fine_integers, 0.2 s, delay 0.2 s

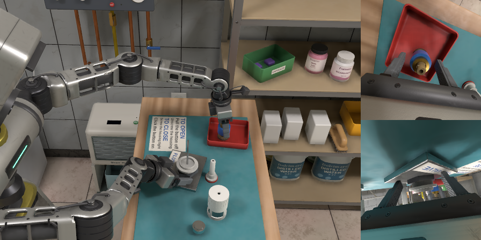R 455 247 38, 51 60 -62, -76 65 0, 88. L 584 456 63, 15 4 -99, 25 -97 0, 67. Base. Camera 584 -580 1018, -11 73 -67, 99 16 1
45460,24679,3767,-9514,20686,4631,8800,58382,45638,6255,-30852,-3910,-2398,6748,0,0,0

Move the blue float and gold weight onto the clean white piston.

45290,24349,1217,-9708,21208,4407,8800,58539,45777,5881,-30948,-3937,-2289,3948,-2,-1,0
